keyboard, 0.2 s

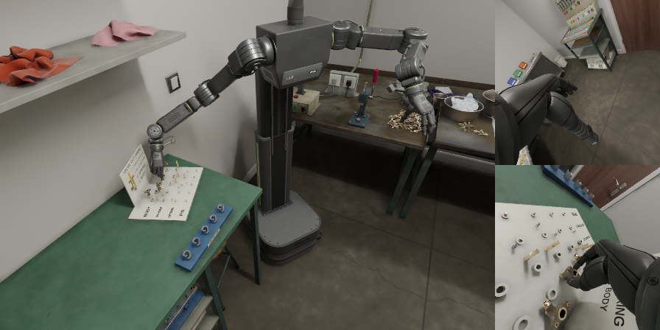R -457 824 958, -17 99 -4, 24 0 -97, 7, tips 13 25 105, 13 54 106, 5 37 63, -8 34 56, -18 32 50. L 577 564 862, 0 100 0, -44 0 90, 81, tips 13 10 103, 18 -89 104, 3 -90 105, -11 -90 102, -24 -88 86. Base. Camera 880, -4 64 77, 100 6 0

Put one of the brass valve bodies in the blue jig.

R> f1 x7 thumb 0 3 0 index 1 -3 0
